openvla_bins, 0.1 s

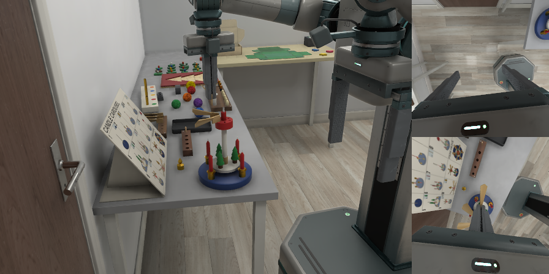R 14 -121 985, 4 90 42, 95 -16 25, 2. L 255 26 583, 4 91 42, -22 -40 89, 128. Base. Camera 541, -4 -91 -42

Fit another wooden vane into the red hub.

131 132 124 128 134 131 0 128 128 128 128 128 128 255 128 128 128
